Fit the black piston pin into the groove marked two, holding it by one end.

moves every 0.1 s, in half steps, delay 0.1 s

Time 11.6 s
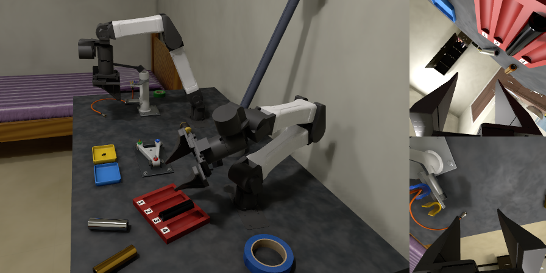C528 R422622553500600501524501403075 L486620414410541482537548420075

hold
L499502498501500493500
L500506496500502480496
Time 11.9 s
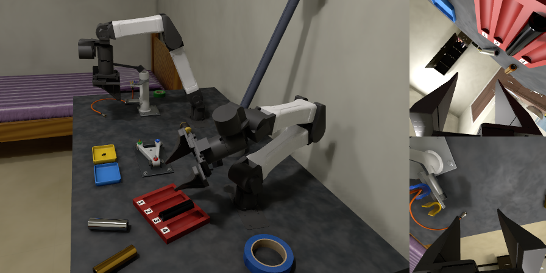C528 R422622553500600501524501403075 L486620414411541482537548420075

L499506492500502470500
L498502490501502465500
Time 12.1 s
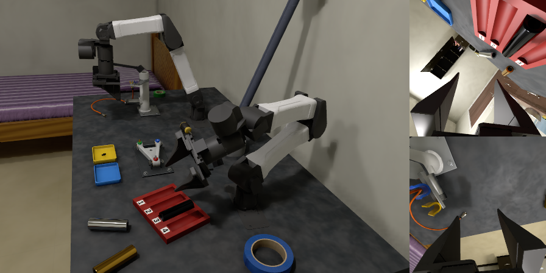C528 R422622553500600501523501403075 L486621414414549483541545421071

L497502488501502461500
L499504487503502460495
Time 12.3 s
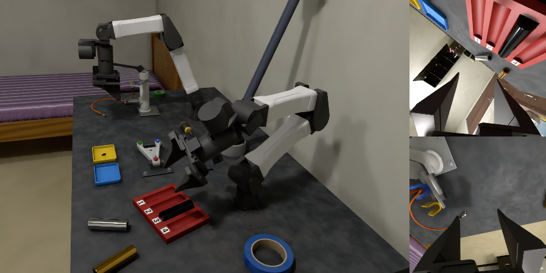C528 R422622553500600501523501403075 L486622413421559484546541421071

L500506489503502460500
L500506489502502458500
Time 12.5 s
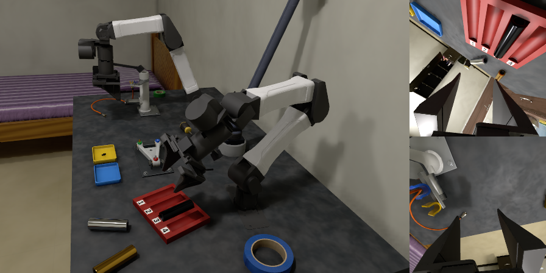C528 R422622553500600501524501403075 L485623412429569486550536421066

L500506489500504459500
L502506488502504458495
